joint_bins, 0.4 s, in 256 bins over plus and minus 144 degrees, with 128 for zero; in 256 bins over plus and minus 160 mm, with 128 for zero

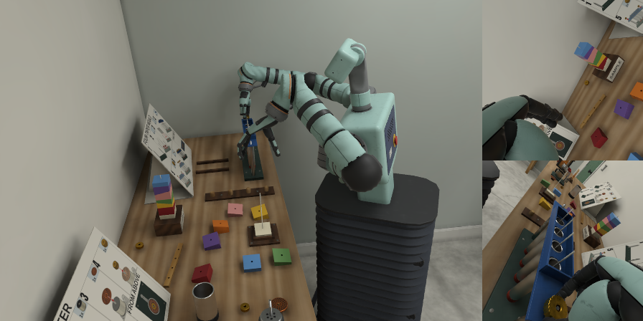R joints 87 54 -55 61 152 -108 -31, 586 -197 1051, 0 0 -100, -8 100 0, 12, tips 13 22 104, 13 56 105, 6 36 58. L joints 100 137 -42 133 152 -125 85, 247 420 1222, -9 20 -98, -93 -37 1, 81, tips 13 10 103, 18 -89 104, 3 -90 105. Torso joints 224. Base. Camera -175 1335 1748, 41 -78 -47, -90 -42 -9

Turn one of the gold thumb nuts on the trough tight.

125 136 127 145 111 150 149 0 129 128 128 128 128 128 128 128 125 128 128 128 128 128 128 128 255 128 128 128 128 128 128 128 128 128 128 128 128 128
